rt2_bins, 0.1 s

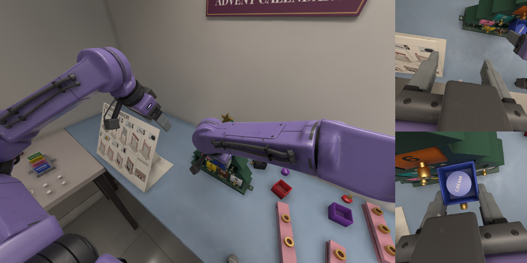R 494 89 1042, 43 -11 -89, -25 -97 0, 53. L 439 298 1199, 45 -12 -88, -25 -97 0, 72. Base. Camera 130 33 1468, 72 30 -62, 38 -93 0

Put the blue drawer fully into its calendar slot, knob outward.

0 130 127 128 128 128 128 118 128 128 128 128 128 128 59 128 128 128
